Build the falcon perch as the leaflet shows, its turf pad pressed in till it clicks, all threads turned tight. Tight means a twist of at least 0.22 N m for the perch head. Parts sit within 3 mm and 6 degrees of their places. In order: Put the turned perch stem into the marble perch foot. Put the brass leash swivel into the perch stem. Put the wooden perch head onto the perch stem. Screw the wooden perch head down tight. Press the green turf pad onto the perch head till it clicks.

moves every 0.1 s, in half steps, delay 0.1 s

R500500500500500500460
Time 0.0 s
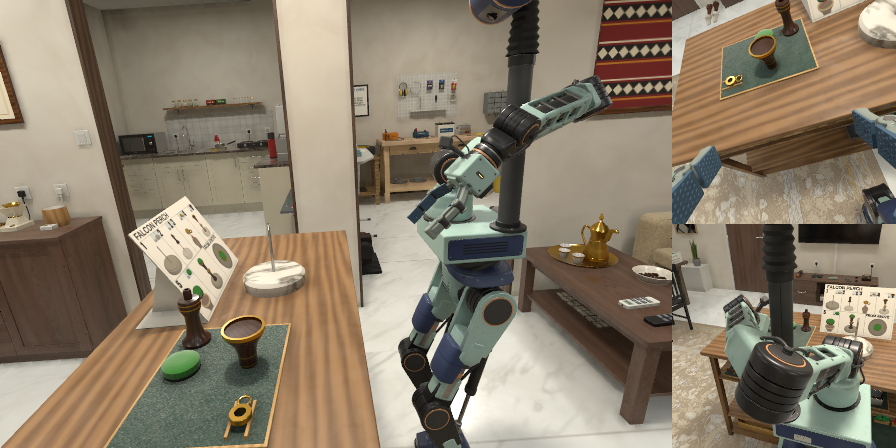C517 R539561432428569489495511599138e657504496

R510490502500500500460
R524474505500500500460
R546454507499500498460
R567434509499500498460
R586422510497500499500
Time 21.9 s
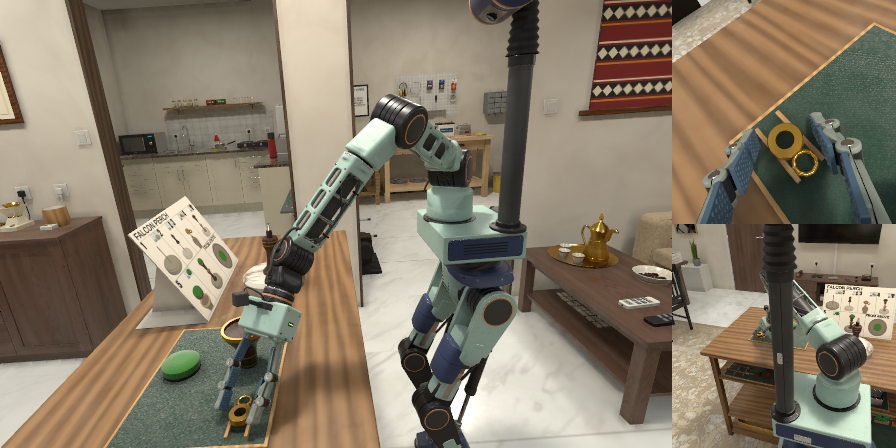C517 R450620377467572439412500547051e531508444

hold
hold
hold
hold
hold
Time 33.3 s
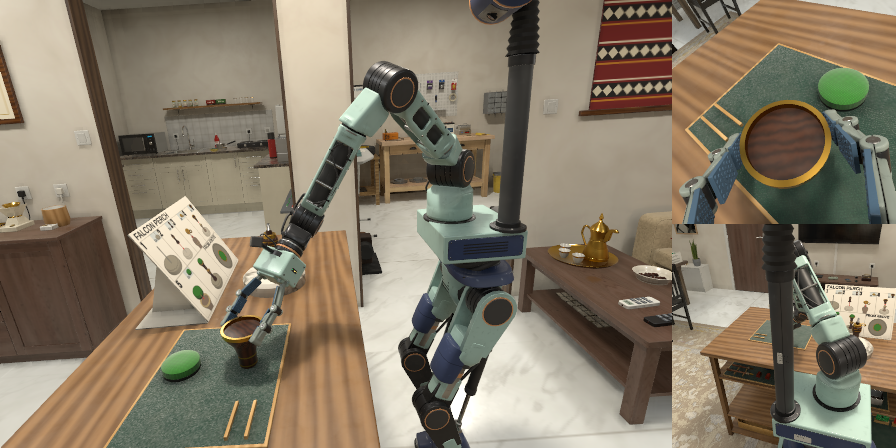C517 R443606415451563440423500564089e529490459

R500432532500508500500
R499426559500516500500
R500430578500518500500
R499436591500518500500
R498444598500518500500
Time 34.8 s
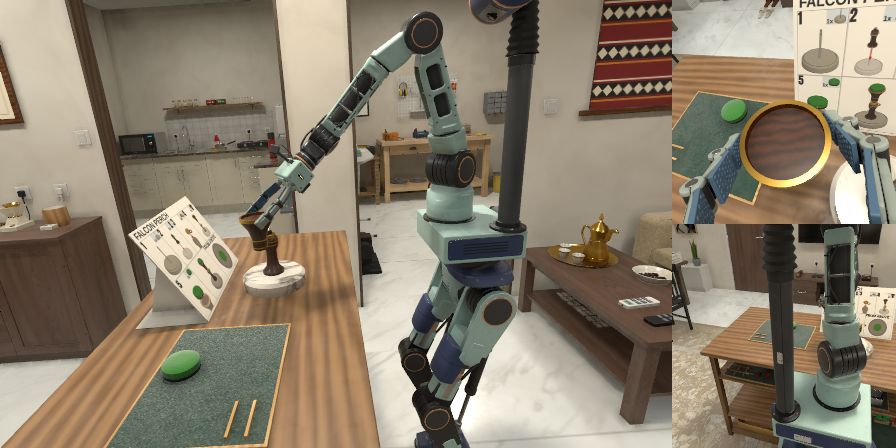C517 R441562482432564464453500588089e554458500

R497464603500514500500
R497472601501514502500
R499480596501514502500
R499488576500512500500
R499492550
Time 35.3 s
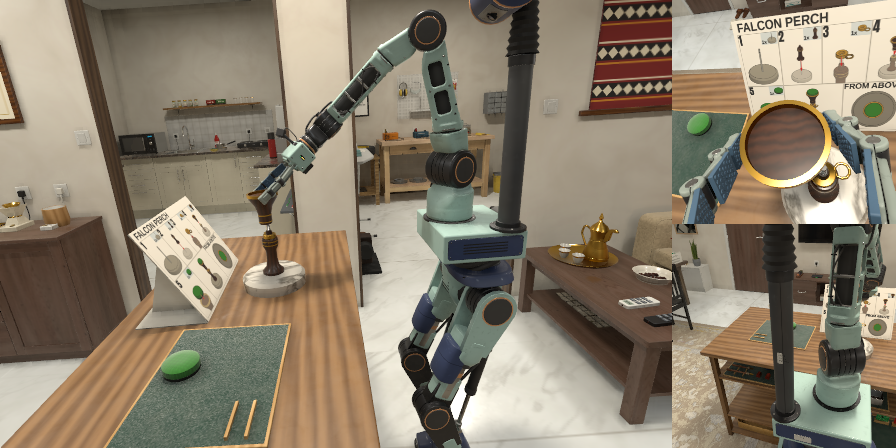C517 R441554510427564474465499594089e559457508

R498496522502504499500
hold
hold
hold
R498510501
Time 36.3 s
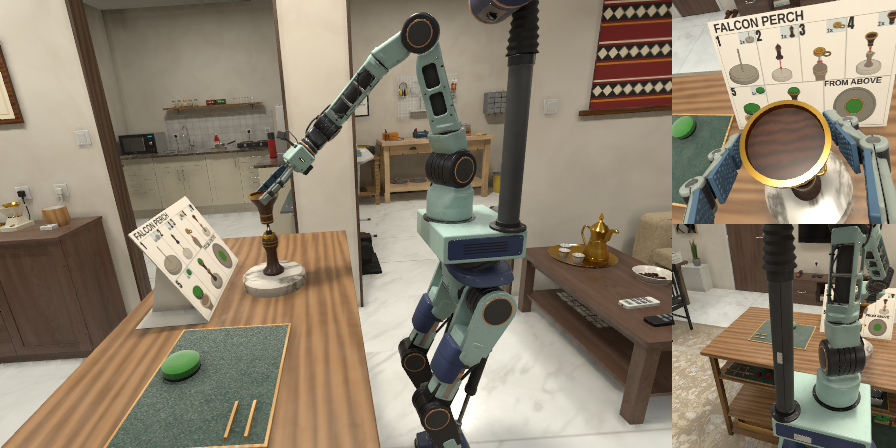C517 R439557516427564477469499595089e555458506

R500514500
R500514500
R500514500
R500512500
hold
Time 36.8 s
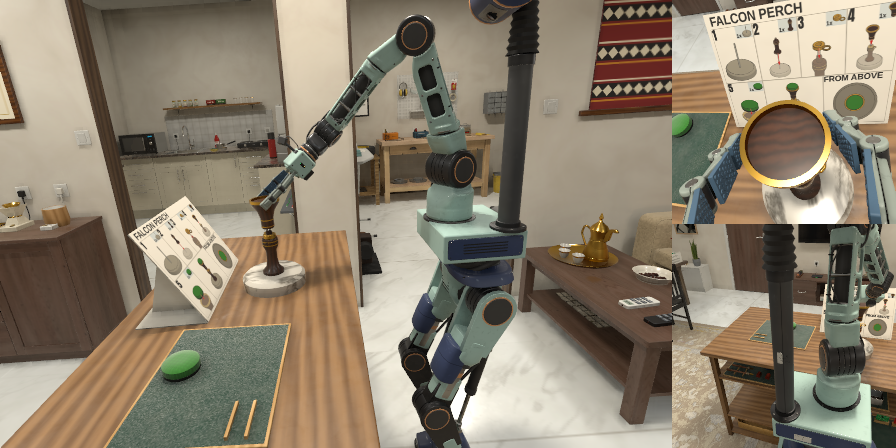C517 R440561517427564477469499595089e551459505

hold
R500502500500500500515
R500500500
R499498498500496496500
R500498500502490488500
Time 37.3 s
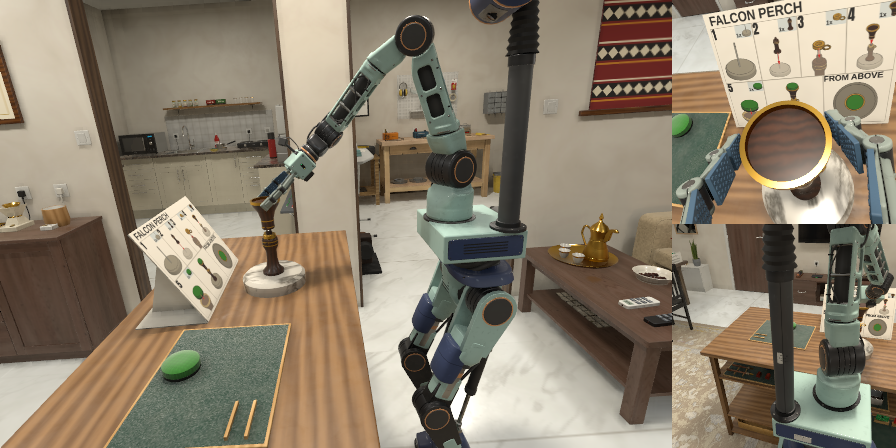C517 R440561517427564477469499595098e551459504

R498502501506484478500
R496502502512480471500
R498502501515476468500
R500502500518474464500
R499504503523472462500
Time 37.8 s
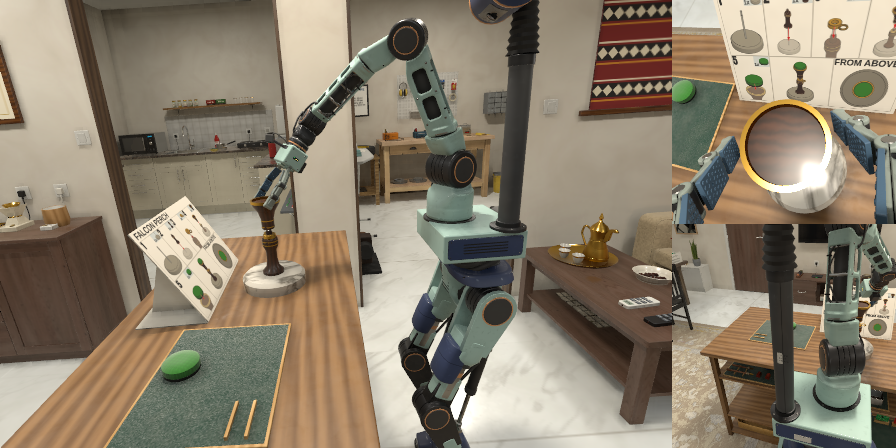C517 R439561516449581472452500588104e542463500

R499504503527470461500
R500504500528470462500
R500502500529470466500
R500502500527472471500
R500502500524476475500
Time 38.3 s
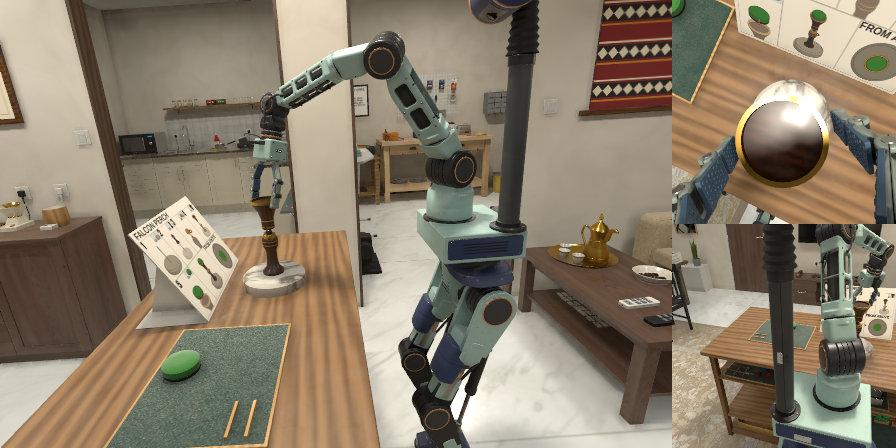C517 R439562517486598487429499571104e526473491

R501502502520482481500
R500502500514480488500
R500500500508454494500e487518484
R500500500504422498500
R499502498500408500500e498502496
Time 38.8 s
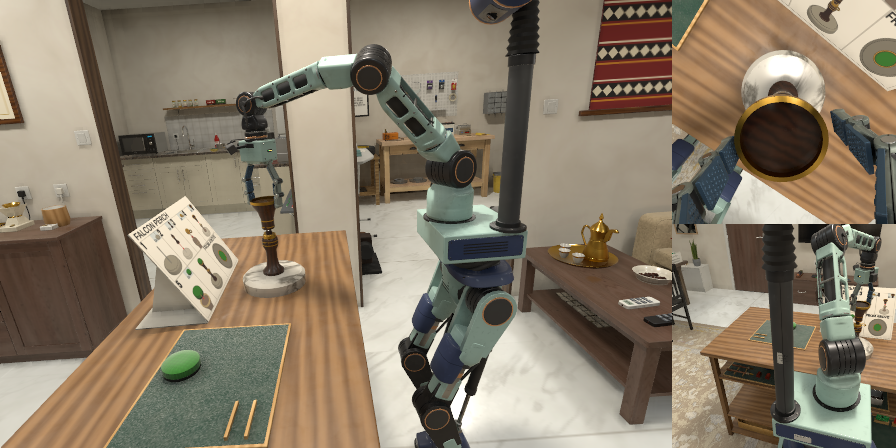C517 R439562517500600500414500551104e521479487

R501500502498406501500e498502496
R500500500498406501500e498502496
R500500500500414500500
R500500500500448500500
R500500500500482500500
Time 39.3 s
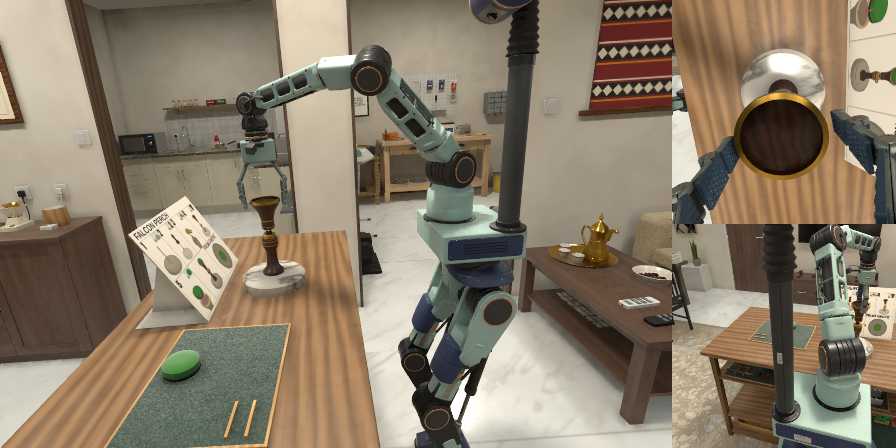C517 R439562517500600500406500467104e521479487

hold
hold
R502502499
R504504498500500500479
hold
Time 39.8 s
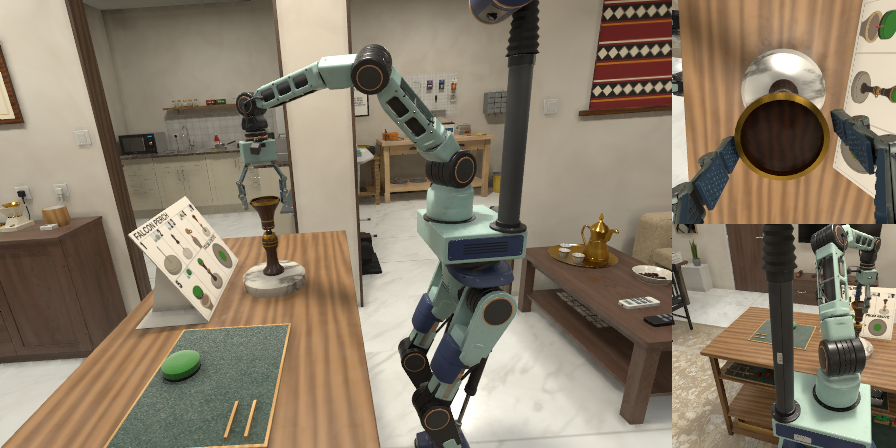C517 R439563516500600500408500460104e522478487

hold
hold
hold
hold
R500500500500544500500
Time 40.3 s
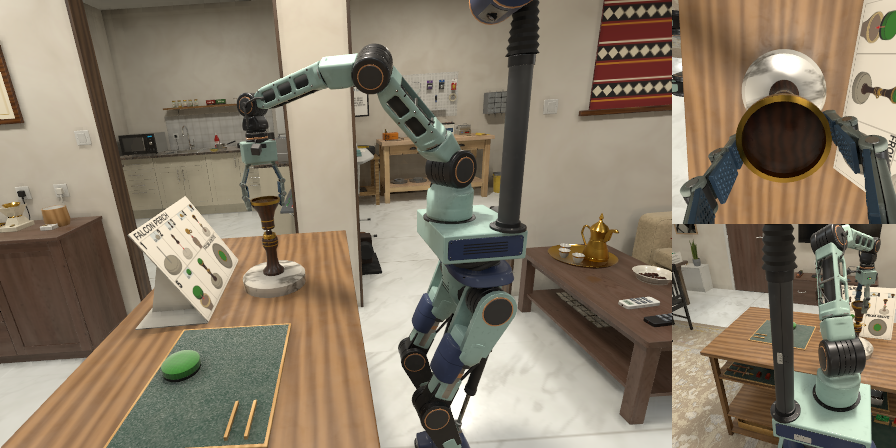C517 R440563516499600500409499460088e522478487

R500500500500586500500
R500500500500602500500
R500500500500604500500
R500500500500602500500
R500500500502602499500e490524470
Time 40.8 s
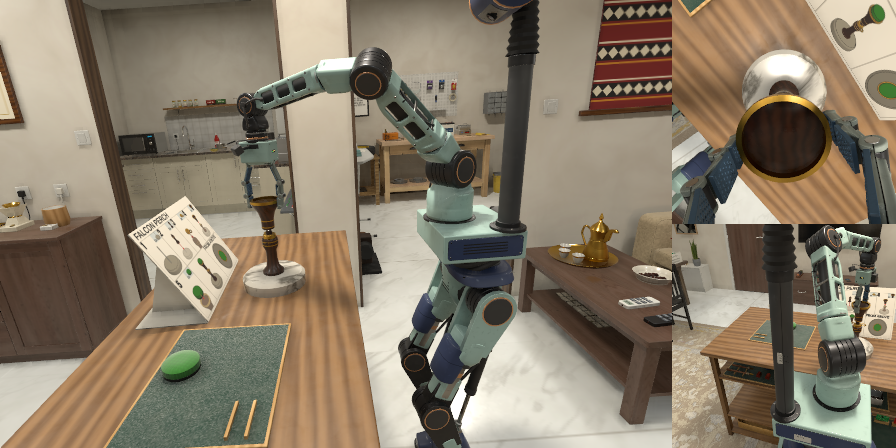C517 R440563516499600499408500539088e521481483

R500500500502602499500
R500500500500602500500
R500500500500602500500
R500500500502602499500
R499500503502604499500
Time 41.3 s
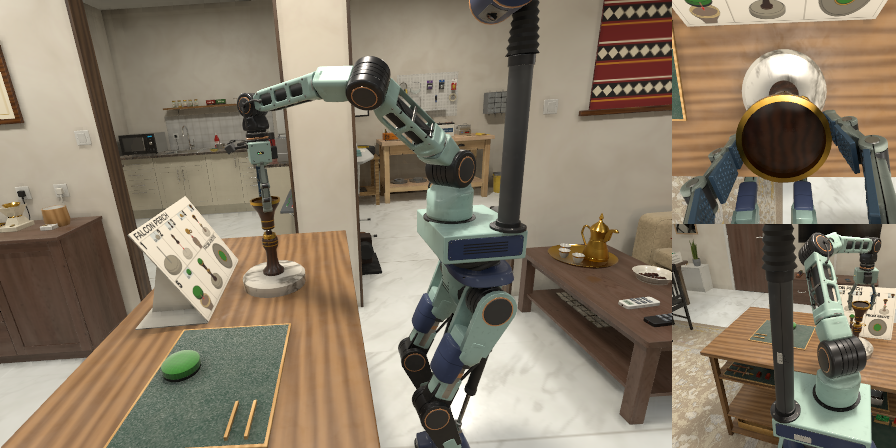C517 R440563516500600500479500598088e518487476

R499500503500604500500
R499500503500604500500e488530477
R499500503502604499500
R499500503502604499500
R499500503502604499500
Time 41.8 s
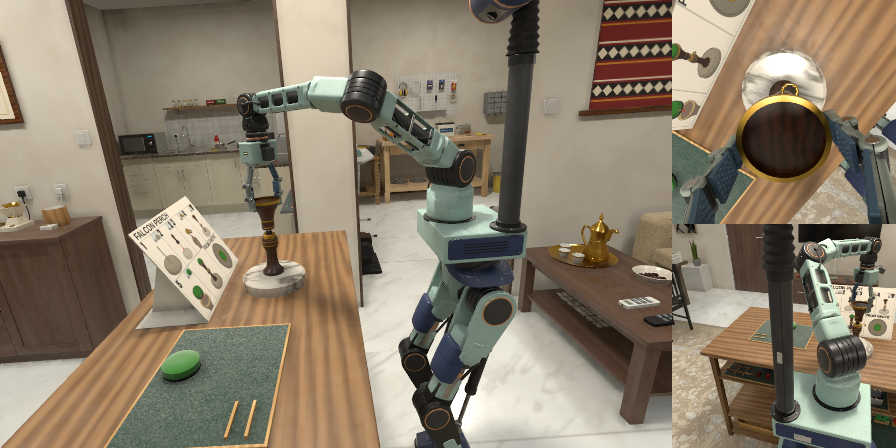C517 R440563516500600499570501571088e515494471

R501500502502602499500
R501500502502602499500
R501500502502602499500
R501500502502604499500
R501500502501604497500e486530493
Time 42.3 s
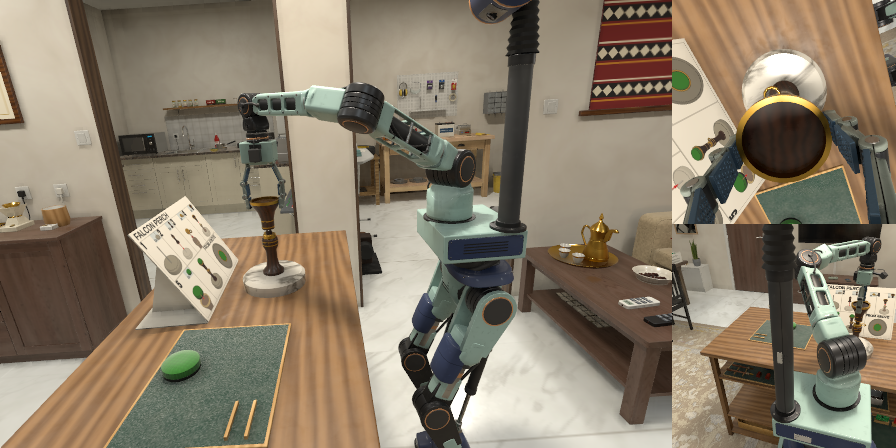C517 R440563516499600500598501482088e513500467

R501500502499602498500
R501500502499604498500
R501500502499604498500
R501500502499602498500
R501498502499596498500e488526498
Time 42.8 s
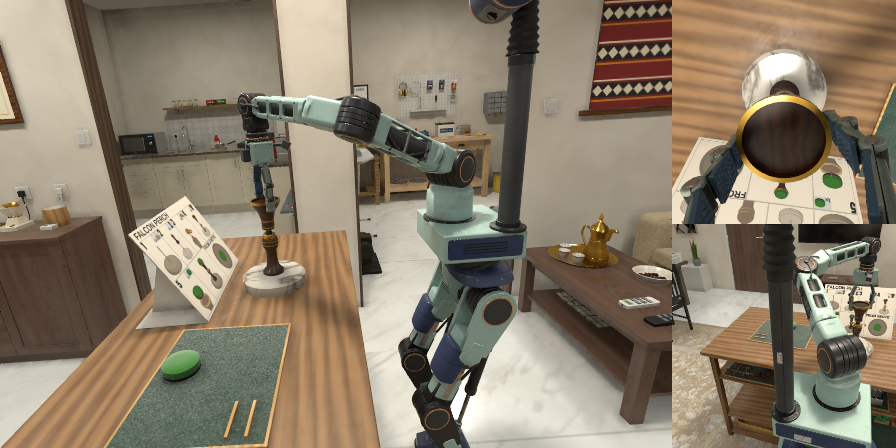C517 R440563516499600500531500405088e510508464

R501498502499560498500
hold
R501498502500502500500
hold
R501498502498500501514
hold
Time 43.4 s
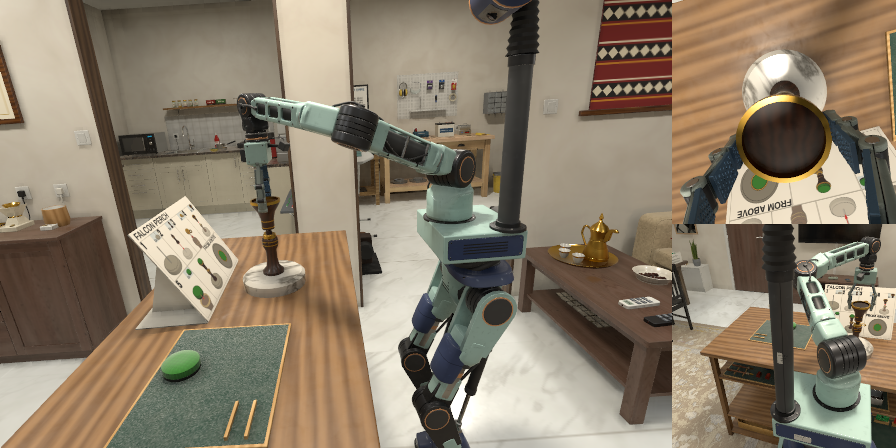C517 R440563516500600500505500400088e509511464

hold
hold
R499502498500492500500
R500502500500454500500
R500500500500412500500
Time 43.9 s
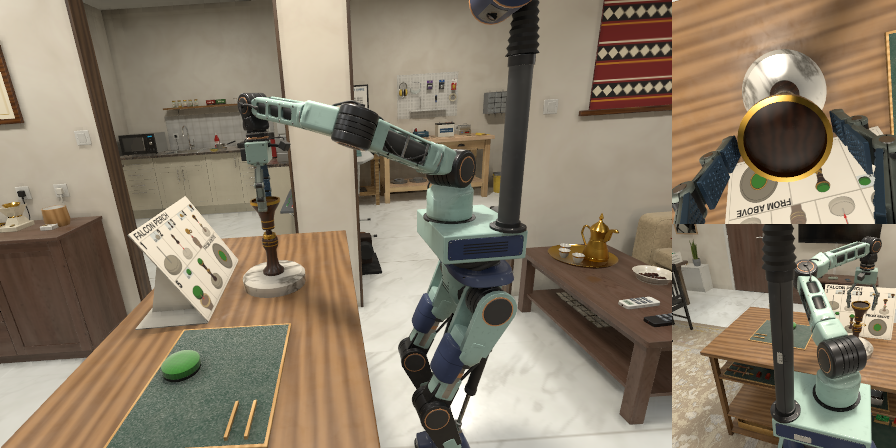C517 R440563516499600500507500400102e509510464

R500500500500392500500
R500500500502388499500
R501500497502388499500e509480505
R499498498500388500500
R500498500500390500500
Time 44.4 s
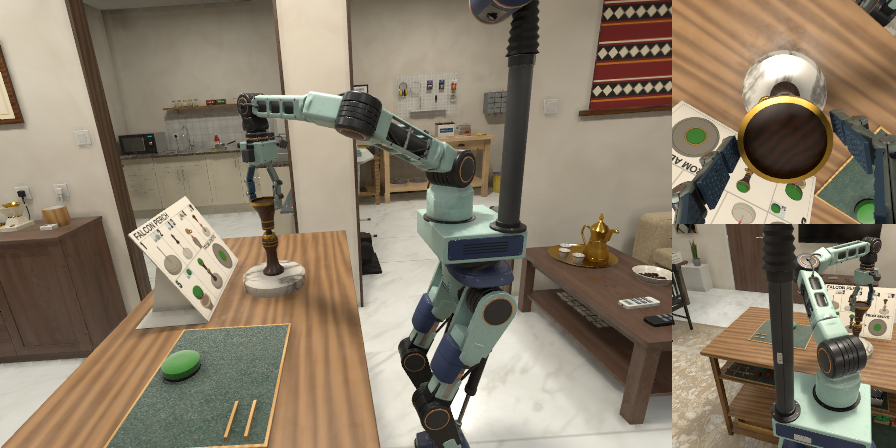C517 R440563516500600500586500448102e511504466

R501500502500390500500
R500500500500390500500e508478510
R500500500500388500500
R500500500500388500500
R500500500500390500500
